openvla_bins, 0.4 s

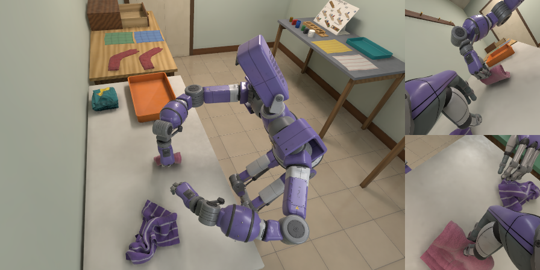R -169 125 1204, -18 29 94, 22 94 -25, 3, tips 15 29 126, 21 47 125, 8 47 125, -13 47 122. L -90 256 1045, -35 36 87, 56 82 -12, 30, tips 15 -24 125, 21 -69 126, 4 -70 125, -12 -69 122. Base. Camera 1034, 5 -70 -71

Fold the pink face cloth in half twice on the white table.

133 152 126 126 129 127 0 128 128 128 128 128 128 128 128 128 128 128 128 128 128 128 128 128 128 80 128 128 128 128 128 128 128 128 128 128 128 128 128 128 128
